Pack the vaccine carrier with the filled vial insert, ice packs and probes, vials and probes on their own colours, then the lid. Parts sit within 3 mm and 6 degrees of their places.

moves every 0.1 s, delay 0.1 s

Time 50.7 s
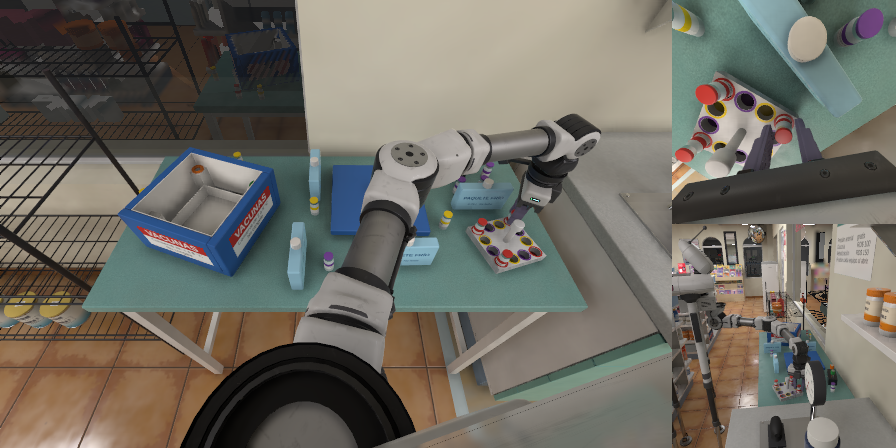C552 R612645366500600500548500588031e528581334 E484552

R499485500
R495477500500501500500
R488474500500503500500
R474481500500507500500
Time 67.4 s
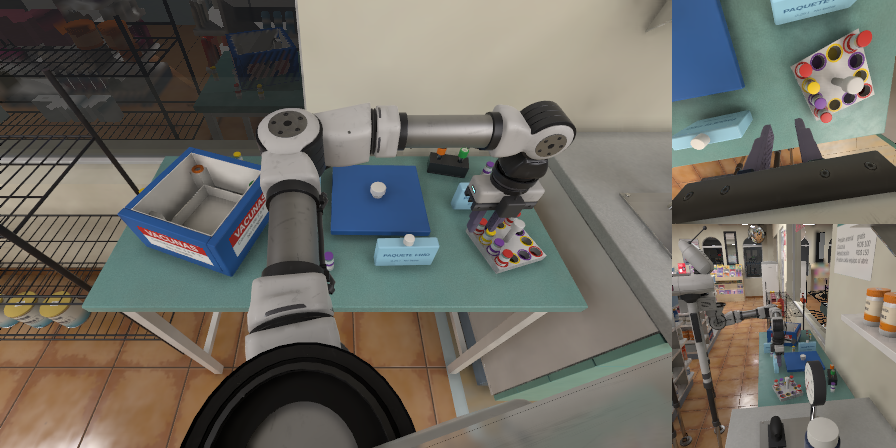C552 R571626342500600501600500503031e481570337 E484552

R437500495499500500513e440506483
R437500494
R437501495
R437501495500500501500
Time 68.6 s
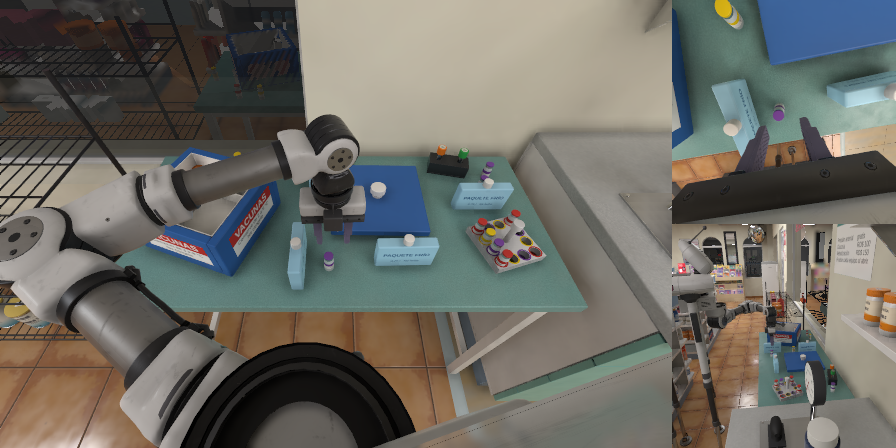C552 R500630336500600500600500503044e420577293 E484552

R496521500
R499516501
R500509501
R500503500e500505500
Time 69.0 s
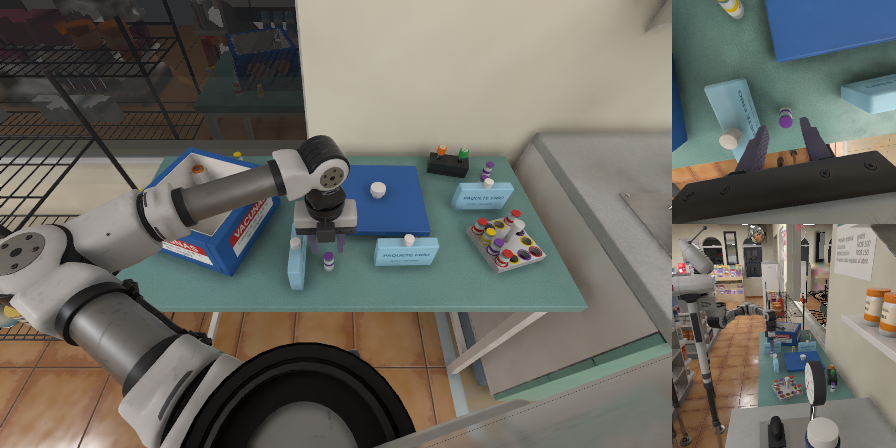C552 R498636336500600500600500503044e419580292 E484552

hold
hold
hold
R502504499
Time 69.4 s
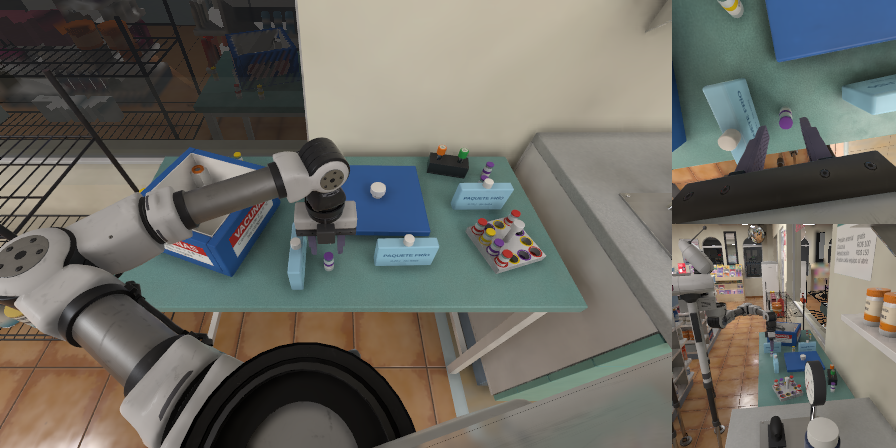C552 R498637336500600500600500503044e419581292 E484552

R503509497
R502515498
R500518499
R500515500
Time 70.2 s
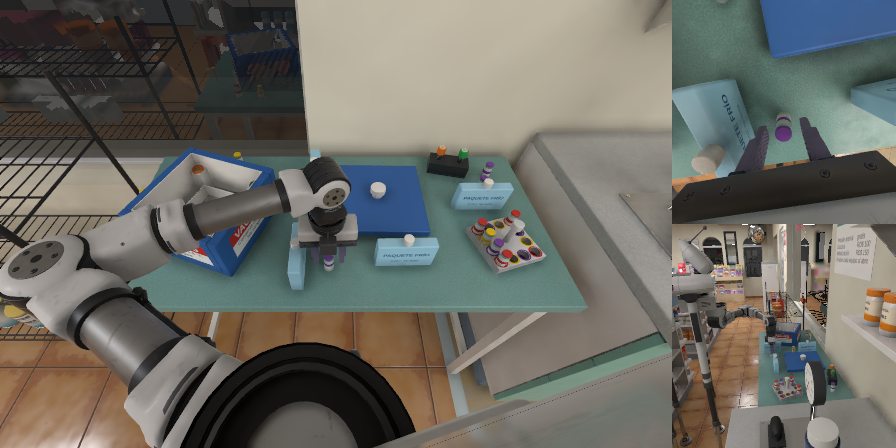C552 R499645335500600500600500503044e419585293 E484552

R500500500
hold
hold
hold
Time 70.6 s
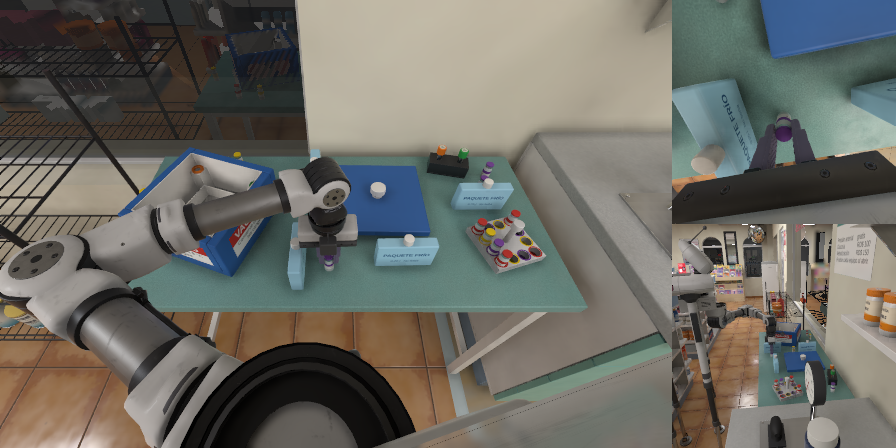C552 R499645335500600500600500503020e419585293 E484552

hold
R500493500
R500483500
R500469500
R502458500
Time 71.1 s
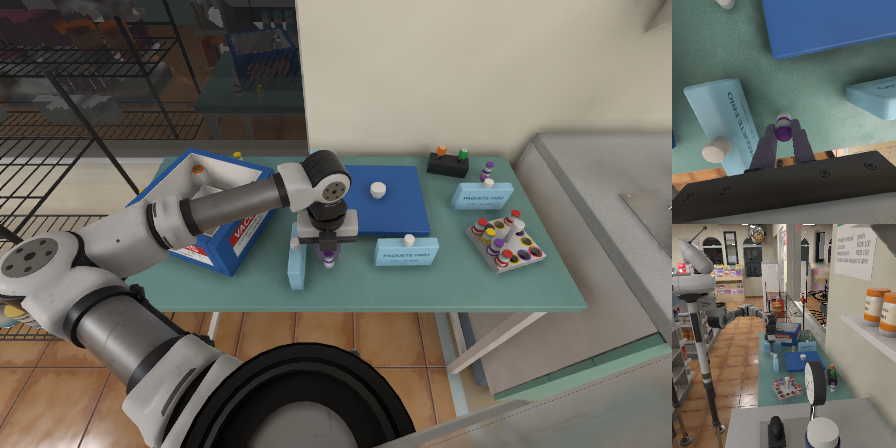C552 R499638335500600500600500503020e419581293 E484552

R510453502
R520455504e514480521
R535467507e523484533
R548480509e535484543
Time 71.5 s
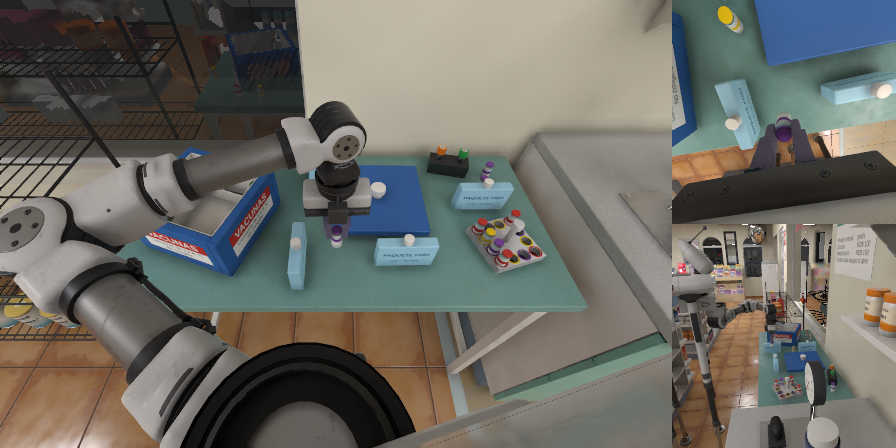C552 R508619337500600500600500503020e426572302 E484552

R557491511
R562497512
R563500513
R563500513
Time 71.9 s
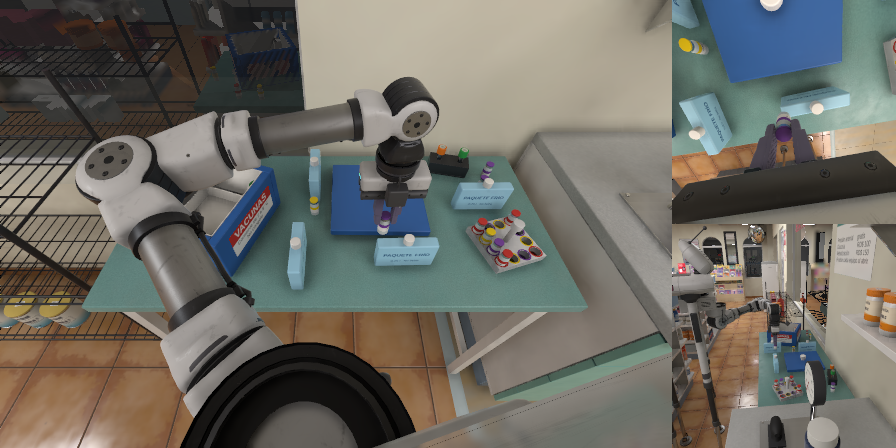C552 R534617342499600500600501503020e447566321 E484552

R563501512
R563501512
R563501513500501499500
R563500513
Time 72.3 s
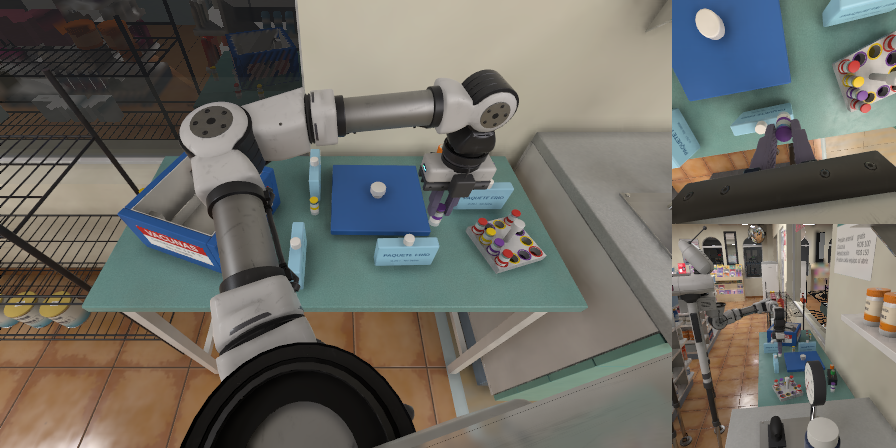C552 R561617347499600499600501503020e472565334 E484552

R563501513
R563501513
R563501513
R562501513
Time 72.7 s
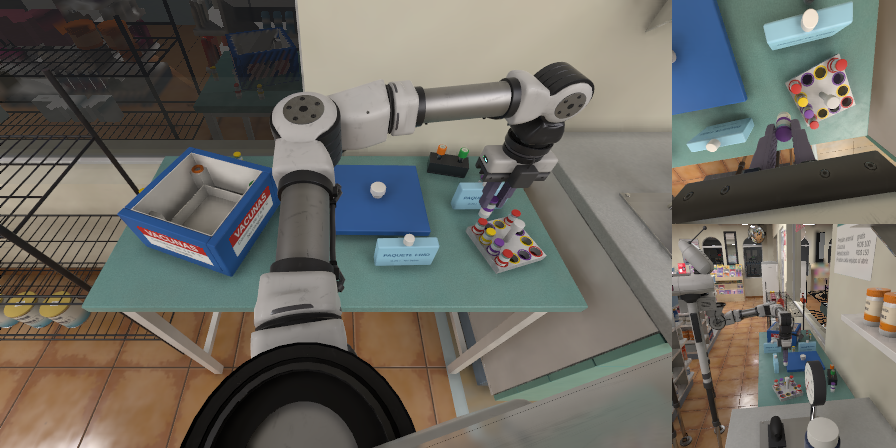C552 R589617353500600499600500503020e500565337 E484552

R558501512
R552504511
R539512509
R525521507
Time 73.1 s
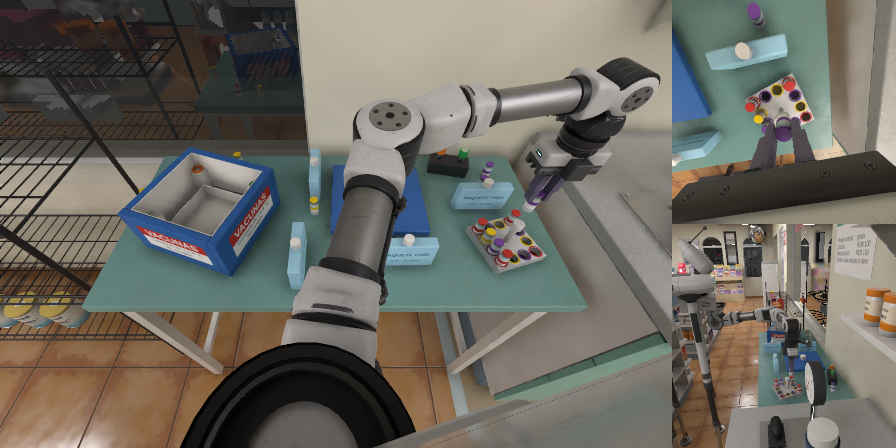C552 R611619357500600500600500503020e524566334 E484552

R512532505
R504539502
R500537501
R500528501
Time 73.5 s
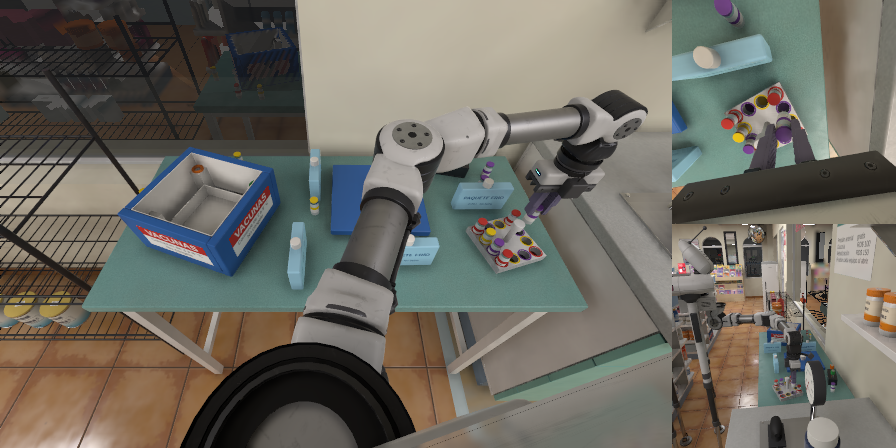C552 R615633358500600500600500502020e528574334 E484552

R499517501
R500509500
R500503500
hold
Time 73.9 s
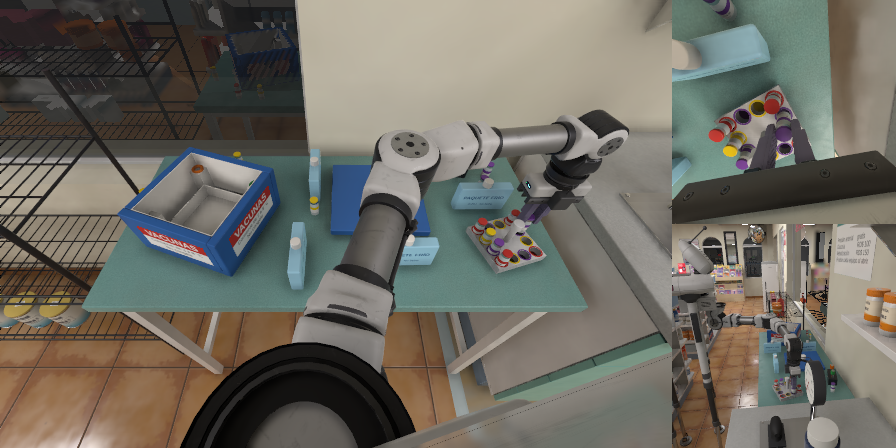C552 R615639358500600500600500502020e528576334 E484552

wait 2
R500502501
R500503501
R500505501
R500506501
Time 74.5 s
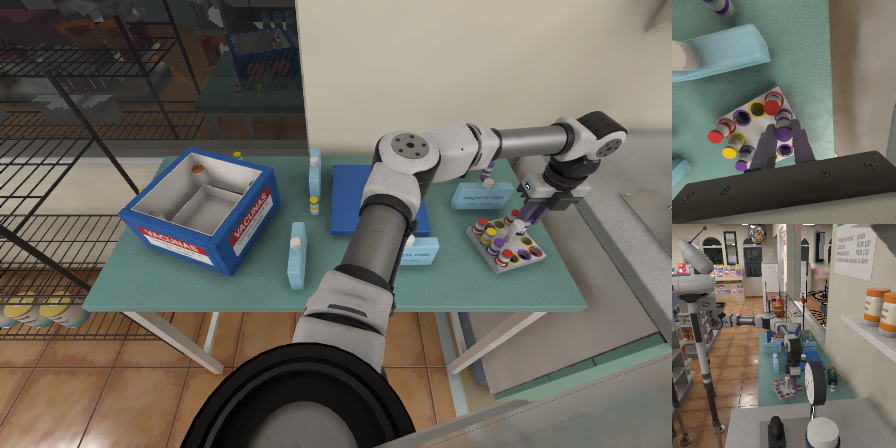C552 R615639358500600500600500502020e528577334 E484552

R500506500
R500506500
R500506500
R500506500
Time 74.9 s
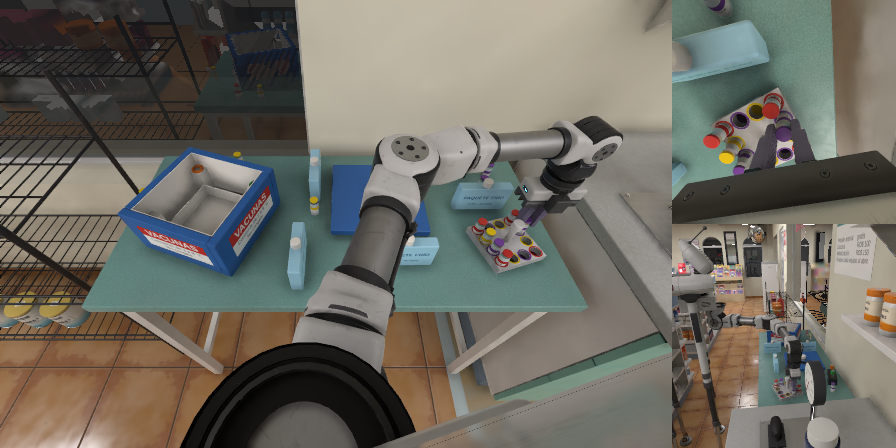C552 R615642358500600500600500502020e528578334 E484552

R500505500
R499504500
R500502500500499500511
R500502500
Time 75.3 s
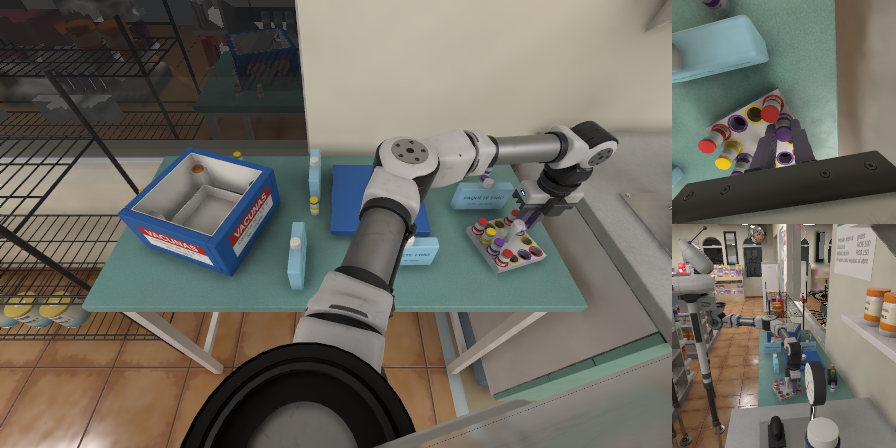C552 R615644358500600500600500503020e528579334 E484552

hold
hold
hold
hold
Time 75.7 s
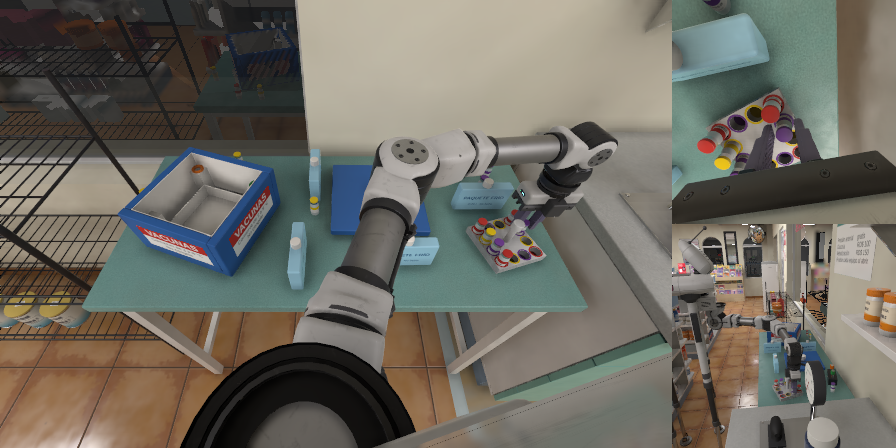C552 R615644358500600500600500503031e528579334 E484552

hold
hold
R500493500
R500484500
R500471500
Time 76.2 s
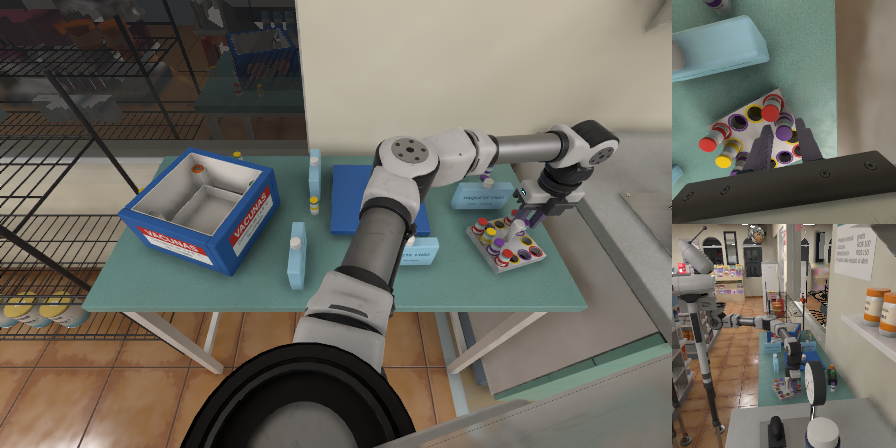C552 R615641358500600500600500503031e528578334 E484552

R500464500
R499467500
R498477500
R491488502
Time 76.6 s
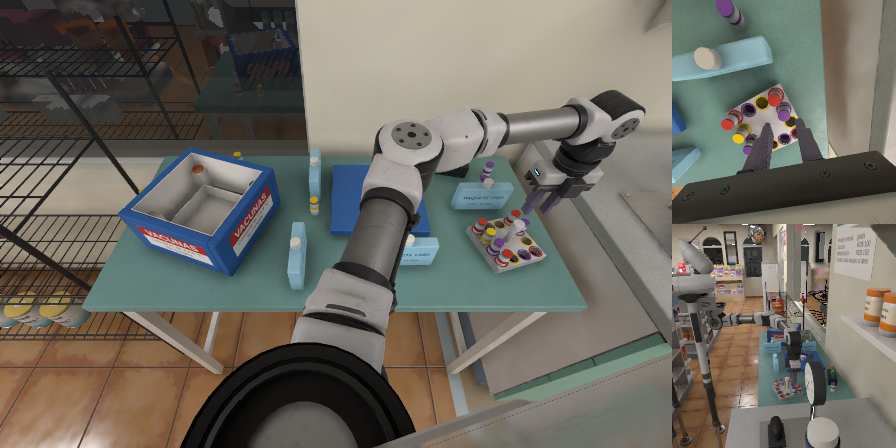C552 R614628358500600500600500503031e527571334 E484552

R482496503
R468500505
R455500507500499500500
R445500509500498500500
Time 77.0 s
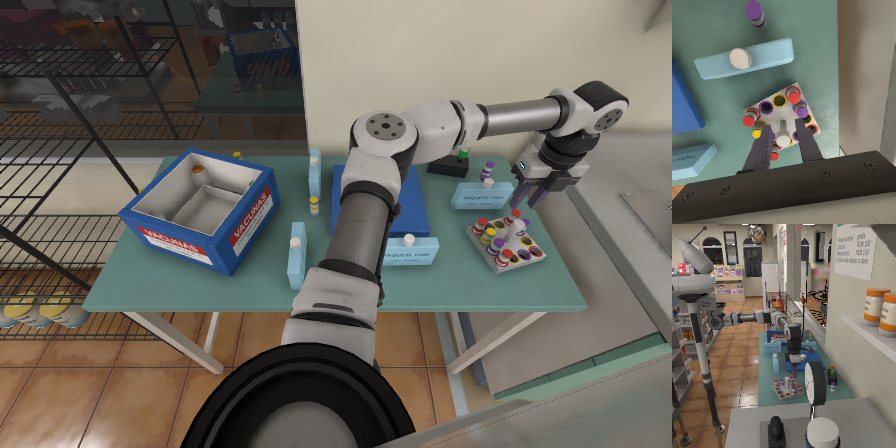C552 R601627360500600500600500504031e513570337 E484552

R440500509499498500500e441501505
R438500510499498500500e441502501
R438500510500498501513e443502497
R438499510500498501500
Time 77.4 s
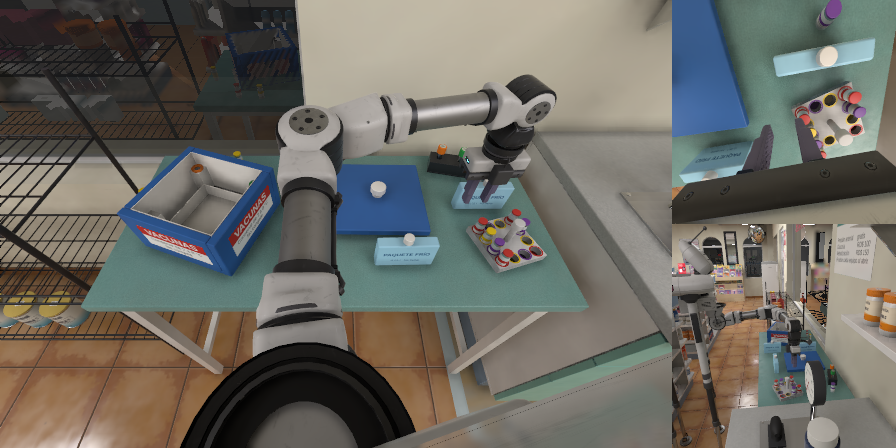C552 R574626365500600500600500507031e488570337 E484552

R438500509
R438501509499498500500
R438500510500498500500
R438500510500498501500
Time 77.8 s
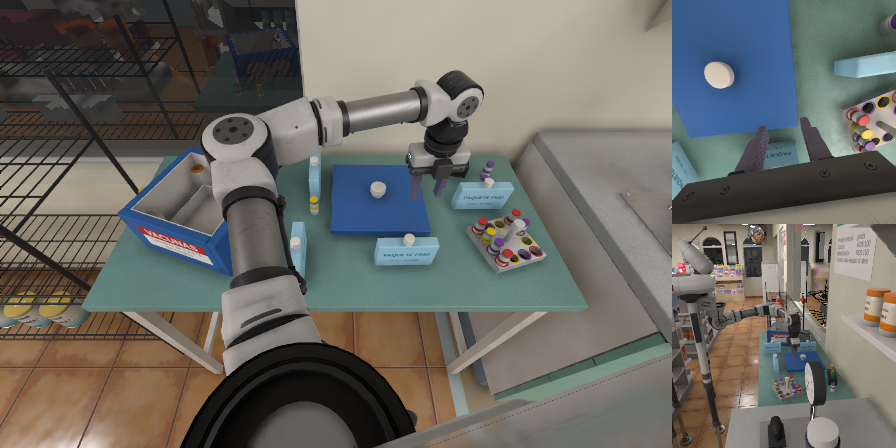C552 R547627369501600500600499510044e464570332 E484552

R438500510500498501500
R438500510500498500500
R438500510500498500500
R438500509
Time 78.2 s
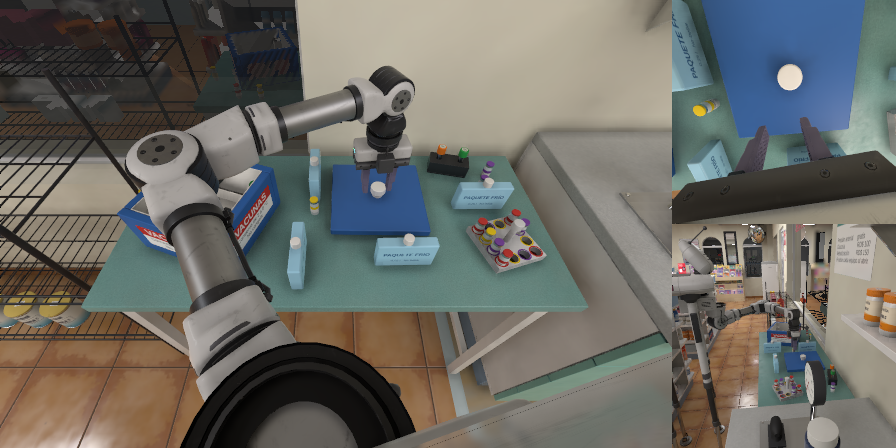C552 R520627373500600500599499513044e445570321 E484552

R439500509500498501500
R443500509
R449501508499498500500
R462507506
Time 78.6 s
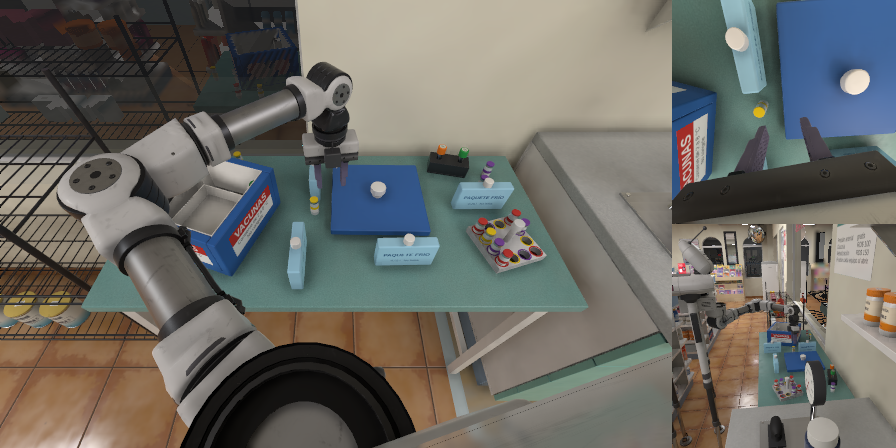C552 R495627377500600500599500515044e433571311 E484552

R476513504
R489518502
R496520501
R499516500
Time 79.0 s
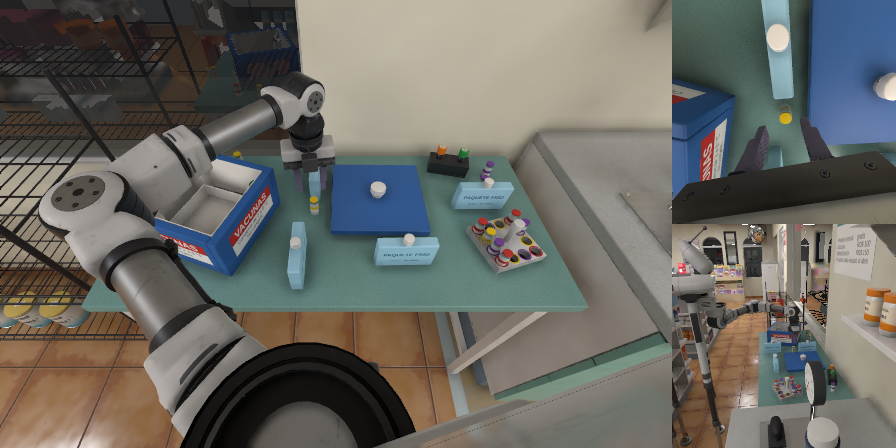C552 R488634378500600499599500515044e431575308 E484552

R500508500
hold
R501501500
hold
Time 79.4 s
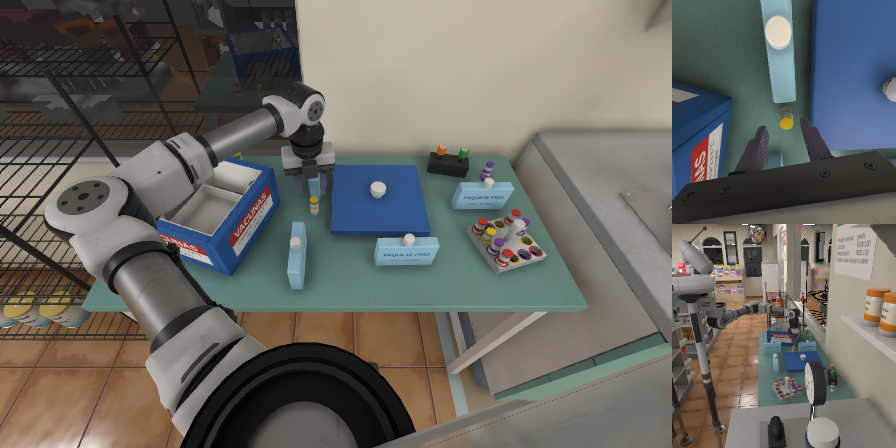C552 R488636378500600500599500515044e431576308 E484552

R500500500
R500500500
R501504499
R503509497
R503515498
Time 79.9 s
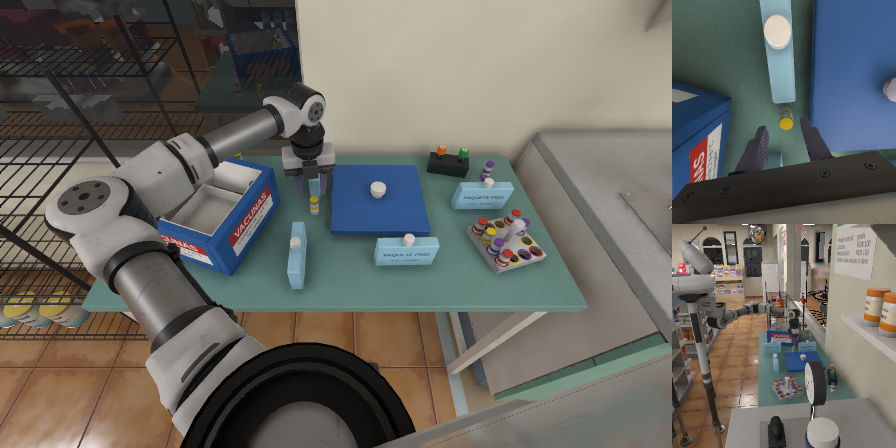C552 R489637378500600500599500515044e431576308 E484552

R501518499501499500500
R500515500
R500509500500500500468
R500504500
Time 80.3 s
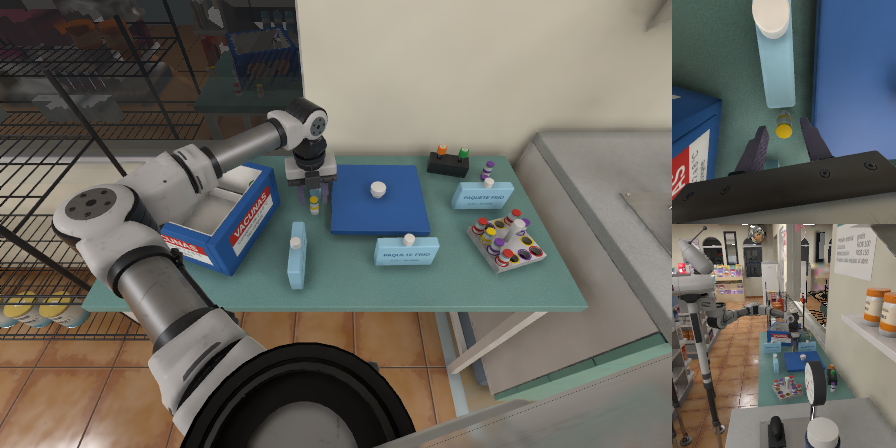C552 R489644377500600500599500516044e431579308 E484552

R500502500
hold
hold
hold
